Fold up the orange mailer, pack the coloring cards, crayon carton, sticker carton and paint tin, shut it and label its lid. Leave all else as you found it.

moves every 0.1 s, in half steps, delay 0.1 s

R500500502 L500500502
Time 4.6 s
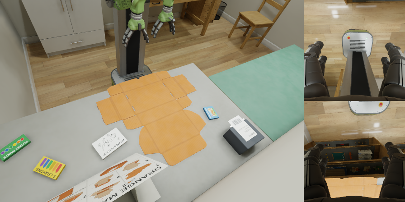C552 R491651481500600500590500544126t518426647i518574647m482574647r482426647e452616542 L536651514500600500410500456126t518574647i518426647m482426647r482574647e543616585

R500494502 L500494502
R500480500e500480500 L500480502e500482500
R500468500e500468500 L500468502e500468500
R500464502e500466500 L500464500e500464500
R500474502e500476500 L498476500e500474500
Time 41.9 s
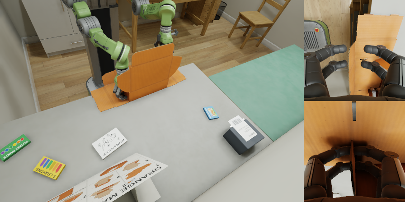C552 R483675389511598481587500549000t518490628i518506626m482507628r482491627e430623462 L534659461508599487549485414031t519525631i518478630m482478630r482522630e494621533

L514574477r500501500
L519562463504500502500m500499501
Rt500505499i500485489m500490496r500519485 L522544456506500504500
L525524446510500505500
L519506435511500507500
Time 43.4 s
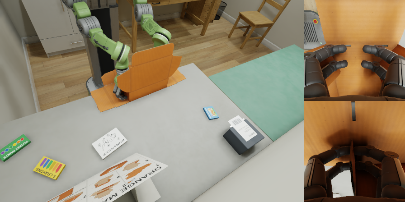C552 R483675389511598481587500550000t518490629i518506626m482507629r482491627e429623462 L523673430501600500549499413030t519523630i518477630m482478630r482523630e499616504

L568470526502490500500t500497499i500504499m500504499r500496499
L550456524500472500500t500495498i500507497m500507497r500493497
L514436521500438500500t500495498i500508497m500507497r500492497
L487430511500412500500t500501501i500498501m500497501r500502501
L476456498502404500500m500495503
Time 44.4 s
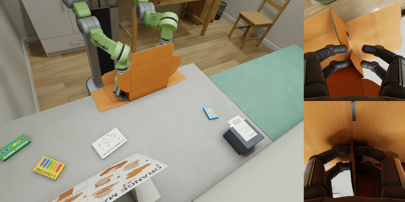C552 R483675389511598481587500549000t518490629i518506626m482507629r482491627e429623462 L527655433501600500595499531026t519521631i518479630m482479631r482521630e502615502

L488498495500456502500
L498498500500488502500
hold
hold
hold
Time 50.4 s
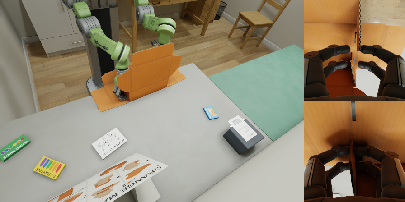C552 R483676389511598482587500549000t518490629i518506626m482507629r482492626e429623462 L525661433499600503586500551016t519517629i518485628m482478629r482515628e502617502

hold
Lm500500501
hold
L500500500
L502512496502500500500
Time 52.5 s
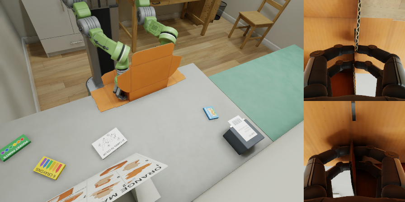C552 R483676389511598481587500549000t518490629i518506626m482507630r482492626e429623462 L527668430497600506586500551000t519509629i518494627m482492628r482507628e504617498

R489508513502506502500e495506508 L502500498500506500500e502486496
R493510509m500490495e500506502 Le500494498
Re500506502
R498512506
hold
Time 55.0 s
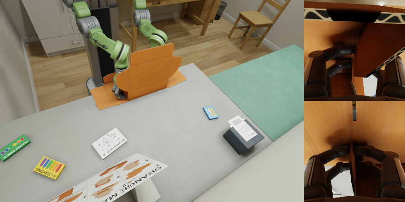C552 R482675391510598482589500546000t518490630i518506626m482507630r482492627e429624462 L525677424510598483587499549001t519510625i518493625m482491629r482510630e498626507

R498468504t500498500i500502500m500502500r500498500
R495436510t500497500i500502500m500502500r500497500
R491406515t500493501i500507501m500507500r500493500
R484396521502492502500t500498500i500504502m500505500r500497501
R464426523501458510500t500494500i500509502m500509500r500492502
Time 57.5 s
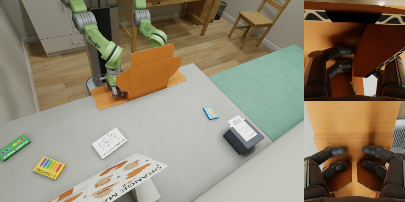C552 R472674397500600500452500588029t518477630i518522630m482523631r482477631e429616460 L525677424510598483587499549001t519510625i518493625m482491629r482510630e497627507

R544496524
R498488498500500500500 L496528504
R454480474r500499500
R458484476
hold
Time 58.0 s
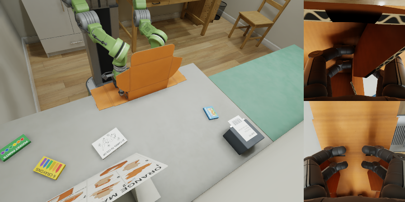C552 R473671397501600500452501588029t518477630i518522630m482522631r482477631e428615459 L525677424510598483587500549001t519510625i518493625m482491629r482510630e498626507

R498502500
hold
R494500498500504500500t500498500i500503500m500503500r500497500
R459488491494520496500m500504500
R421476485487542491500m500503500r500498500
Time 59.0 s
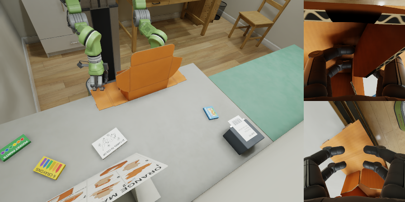C552 R446666397509596474525523594034t518475630i518525630m482526631r482475631e408630483 L525677424510598483587499549001t519510625i518493625m482491629r482510630e498626507

R433520533474600476500
R433520533472600476500
R435520531472596476500
R448534526474586476500
R464550519474574476500
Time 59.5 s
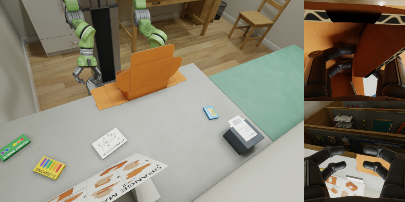C552 R429670405496586449590525536034t518475630i518525630m482525631r482475631e398636503 L525677424510598483587499549001t519510625i518493625m482491629r482510630e498626507

R483570513472556476500
R497584508472540478500
R506584500476532480500
R509572489479526482500
R515546467487514489500
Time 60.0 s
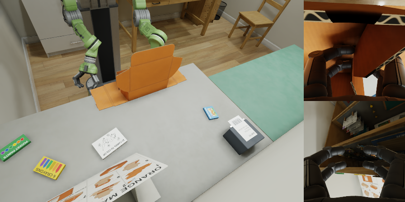C552 R424690408484573433598504480034t518475630i518525630m482525631r482475631e392639512 L525677424510598483587499549001t519510625i518493625m482492629r482510630e498626507

R518518449
R514488457
R506464474
R501444486
R501432490
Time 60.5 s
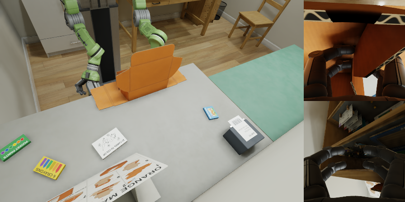C552 R427689399484571431597500477034t518475630i518525630m482525631r482475631e396640506 L525677424510598483587499549001t519510625i518493625m482491629r482510630e498626507

R507426493502500500500
R514424495506496500500
R525426494516482497500
R531430491528468496500
R535438487536458499500
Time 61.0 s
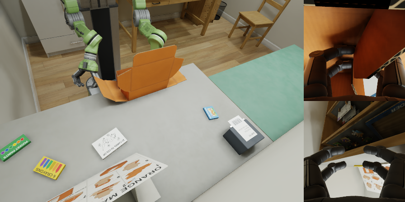C552 R430671398489574434599500483034t518475630i518525630m482525631r482475631e398638503 L525676424511598482587499549000t519509626i518494625m482492628r482510629e497627508

R538448483542452501500
R540454479544450504500
R544454474544450506500
R549456470541452511500
R551460470537454513500
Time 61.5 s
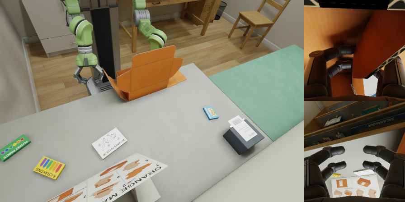C552 R441656393509595469595501531034t518475630i518525630m482525631r482475631e410627474 L525677424511598483587499549000t519509625i518494625m482492628r482510629e497627507

R534474481523472508500
hold
R502500500502498500500
Ri500501501
hold
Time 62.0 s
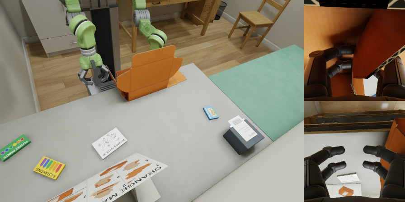C552 R447652391508598485588500548034t518475630i518525630m482525631r482475631e414620465 L525677424511598483587499549000t519509625i518494625m482491628r482510629e497626507

R506500497
R537498485
R570496478
R577494496
R567492520i500500499
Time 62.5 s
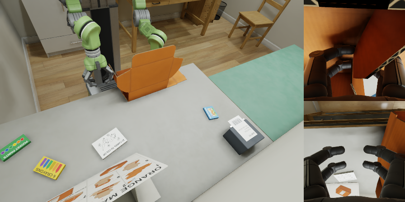C552 R457651388508599485588500548035t518475630i518525631m482525631r482475631e420618461 L525677424511598483587499549000t519509625i518494625m482491628r482510629e497626507

R558494531
R552498528
R544506522
R539512519
R531520517
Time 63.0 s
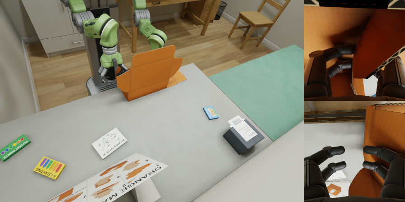C552 R471651395508598484588500548032t518475630i518523630m482525631r482475631e426618463 L525677424511598483587499549000t519509625i518494625m482491628r482510629e497626507

R527526514i500504501
R519532510498500498500
R513536507496500498500i500505502
R508540505494500498500i500505502
R506544502492500495500
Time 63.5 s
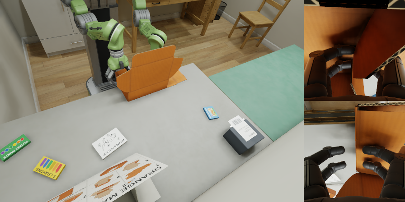C552 R476657398510598483588500548031t518475630i518522628m482525631r482475631e426622466 L525677424511598483587499549000t519509625i518494625m482491628r482510629e497626507

R506552502490500495500i500507505
R506560504488500495500i500509508
R506562504486500495500i500507508
R508546503486500495500t500503500i500502502m500497500r500503500
R504530500488500495500t500509500i500503500m500491500r500509500
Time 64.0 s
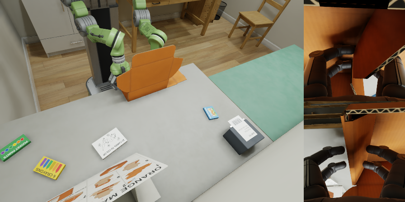C552 R479670399515595474588500548041t518475630i518532633m482525631r482475631e422629473 L525677424510598483587499549000t519509625i518494625m482491629r482510629e497627507

R500514496488500495500t500512500i500502500m500499500r500512500
R496508496490500495500m500501500r500507500
R498504496492500495500t500499498i500491497m500492496r500505496
R498504496492500495500t500502496i500481493m500481490r500510492
R496504496492500495500t500506494i500476490m500474486r500516489
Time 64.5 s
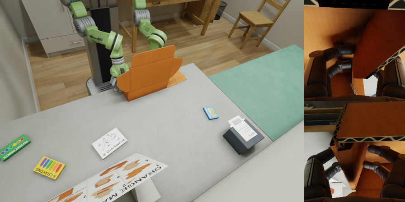C552 R479672398519592466588500548030t518483630i518529632m482523630r482484630e419632477 L525677424511598483587499549000t519509625i518494625m482491629r482510629e497626507

R494500496490500495500i500483493m500480489
R492500495490500495500i500487495m500483491
R496498496492500495500t500504498i500494498m500487493
R500498498490500495500t500502500i500499500
R502502496483500493500t500508500i500493496m500486496r500517492
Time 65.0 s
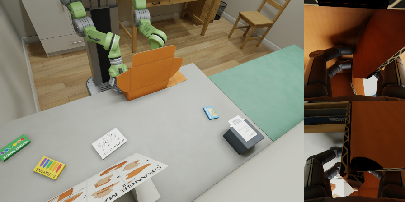C552 R478673397523588459588499548008t518489625i518512626m482511626r482489627e415634481 L525677424511598483587499549000t519509625i518494625m482491629r482510629e497627507

R504506494475500488500t500507500m500487496r500516492
R504506494477500488500t500504501i500497498m500489496r500513494
R504508498485500491500i500498499r500511493
Rt500501500i500501500m500491495r500508494
Rt500499501i500503501m500494496r500506496
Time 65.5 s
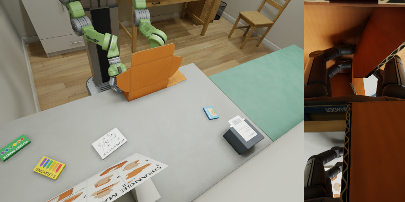C552 R478672396530579446588500548006t518490627i518512626m482511629r482490629e411637487 L525676424511598483587499549000t519509625i518494625m482491629r482510629e497626507

Rt500498502i500505502m500496498r500504497
Rt500498502i500505502m500498498r500503497
R502510498i500505502m500499499r500503498
Ri500502501r500503498
R498506500i500499500m500499500r500501500
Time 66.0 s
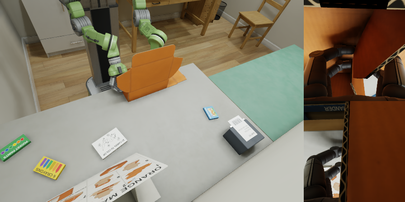C552 R479672396530579447588499548014t518488629i518517628m482511629r482489629e411637487 L525677424510598483587499549000t519509625i518494625m482491629r482510629e497626507

R498500502498502500500t500500499i500498499m500500501r500500501
R500498498517502513500t500499499i500499499m500501500r500499500
R504496496538500529500t500498499i500501499m500502499r500498499
R506494495547500536500t500497500i500502500m500502499r500497499
R506496497549502536500t500493501i500506501m500507500r500492500
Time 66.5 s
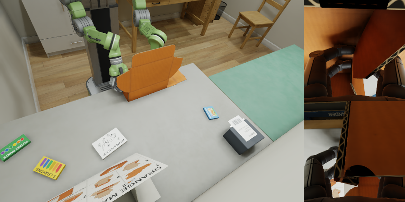C552 R479672396521588458588502548014t518487628i518517627m482513629r482488629e417634479 L525677424510598483587499549000t519509625i518494625m482491629r482510629e498626507

R506504499540502531500t500488502i500513503m500512501r500485501
R508516503528502524500t500489502m500512501
R506524504518502520500t500493502i500507502m500508501r500492501
R504526502513502513500i500501501 L498524506t500498502i500502501m500505498r500494497
R504526500509502507500t500499500i500498500 L500512502t500499500i500501500m500502499r500498499
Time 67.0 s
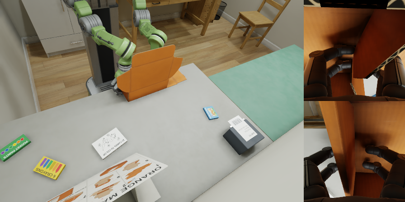C552 R480676397494599489587510548040t518473631i518529630m482526630r482473630e434620461 L525677424510598483587499549000t519509625i518494625m482491629r482510629e497626507

R500528502506500502500i500499502 L502500498t500501500i500499500m500499500r500501500
R496526502m500503502 L502496498t500502500
R494524500i500502505 L500492498t500502500i500499500m500497500r500502500
Ri500503506m500506504 L496466502t500502500i500498500m500497500r500503500
Ri500504507m500507505 L493434507t500506500i500493501m500492500r500507500
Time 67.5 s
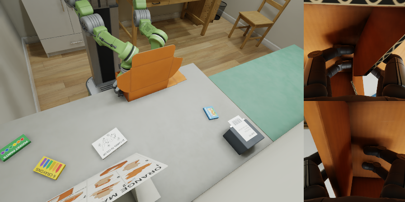C552 R481677398494600494587508549036t518473631i518524626m482523627r482473630e435619460 L525675424510598483587499549003t519511626i518492625m482490629r482512630e497626507

Ri500505508m500508506 L491406513t500514503i500486503m500487501r500512500
Ri500506509m500509506 L492400519502508500500t500504503i500495503m500496501r500503500
Ri500507509m500510506 L516438521508546499500t500505503i500493503m500495501r500505501
Rm500510506 L545484520514586497500i500496503m500497501
Ri500507508m500510505 L559506519516604497500i500495502
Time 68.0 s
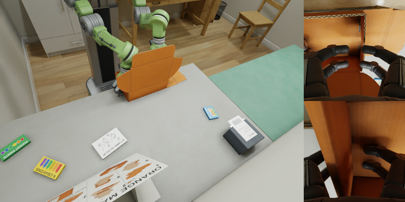C552 R481676398494600494587508549036t518473631i518525628m482524629r482473630e435618459 L525655428509598483594498535022t519520629i518483629m482481630r482519630e498622507

Ri500508508m500511505 L561508519516606497500t500501501r500502500
L559508519516606495500
Ri500509508m500512505 L557510519514606495500
Ri500510508m500512505 L551516516512598495500
R494528501i500511509m500512505 L543528514512582495500
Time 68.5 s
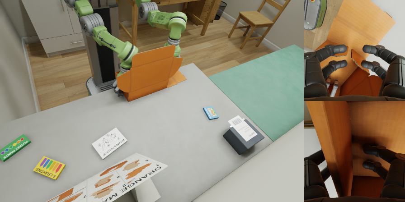C552 R481676397495600494587508549036t518473631i518525629m482525630r482473630e435618459 L542657435499600495574497433029t519523631i518478631m482477631r482523630e509612504

Rm500513505 L526554506508550497500
Ri500511509 L502574498502520498500
Ri500512508 L477564484
Ri500513508 L454542472
Rm500512504 L437522463
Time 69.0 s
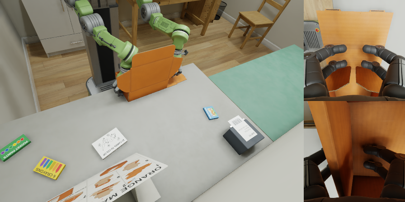C552 R481676397494600494587508549036t518473631i518525630m482527630r482473630e435618459 L543672435500600500549500413029t519523631i518478631m482477631r482523630e508615503

Ri500514508 L431508460
L437502463500500500500
Ri500514508 L447502467
Ri500515509m500511505 L470502479
hold
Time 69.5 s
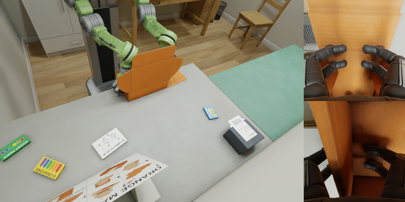C552 R481676397494600494587508549037t518473631i518526630m482528630r482473630e435618459 L527673426500600500549500413029t519523631i518478631m482478631r482523630e502615499

L500502498
Ri500516508
Rm500510504 Lm500499500
hold
Ri500517508 L502502496
Rm500509504 L502504494r500501501
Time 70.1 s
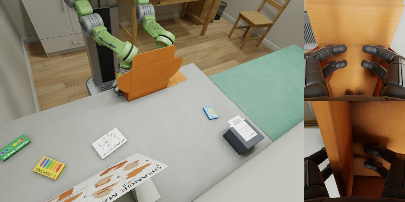C552 R481676397495600494587508549038t518473631i518526630m482529631r482473630e435618459 L527673426500600500549500413029t519523631i518478631m482477631r482523630e502615499

hold
Ri500517508
Rm500508505 L502502498
hold
Rm500507505 L514498505
Ri500518508 L543486520r500500499
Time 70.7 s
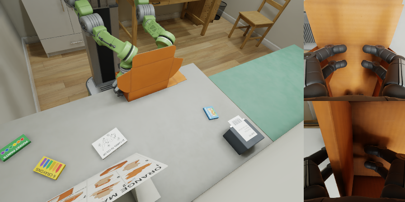C552 R480676397495600494587508549038t518473631i518526630m482529631r482473630e435618459 L528673426501600500549500413029t519523631i518478631m482477631r482523631e503615499

R496530504500502506500 L567474538498492500500t500502500i500497500m500497500r500502499
Rm500507504 L574472556490474497500r500503499
L566474570482454495500t500502500m500498500r500502500
Ri500519508m500506505 L552482579477432492500
L538492579471416490500
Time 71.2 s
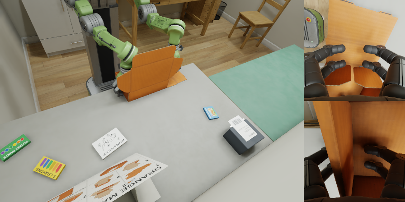C552 R481676397494600494587508549038t518473631i518526630m482529631r482473630e435618459 L545666443506599488575487435034t519525631i518475631m482474631r482525630e505622515

Rm500506504 L524506578469408489500
L512516575467404491500
Ri500519507m500505504 L510520573467400491500
L510520573465400491500
Ri500520507 L508520573465402491500
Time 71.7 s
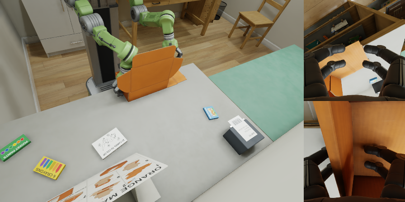C552 R480676397494600494587508549038t518473631i518526630m482529631r482473630e435618459 L550668464534590474593472525034t519525631i518475631m482474631r482525631e490635542

Rm500504504 L507524567465406491500
L506538553465416491500
L503556536465430489500
Rm500503504 L499574516467448489500
L496586500467462489500
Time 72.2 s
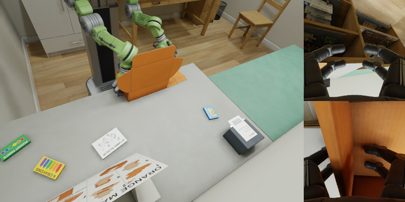C552 R480676397494600494587508549038t518473631i518527630m482529631r482473630e435618459 L552678477557579480552484584034t519525631i518475631m482474631r482525631e482638556

Ri500520507 L499584492469470489500
Ri500521507 L507568483477478492500
Rm500502504 L525540466486488497500
L531510460
L525480470500500500500
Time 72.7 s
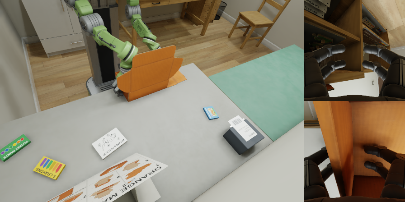C552 R480676397494600494587508549038t518473631i518527630m482529631r482473630e435618459 L555694472567570477532500595034t519525631i518475631m482474631r482525631e482641557

Rm500502503 L513456483
Rm500502503 L509438493
L506430495m500501500
Rm500501503 L501424488502502502500
Ri500521507 L494424479505510508500
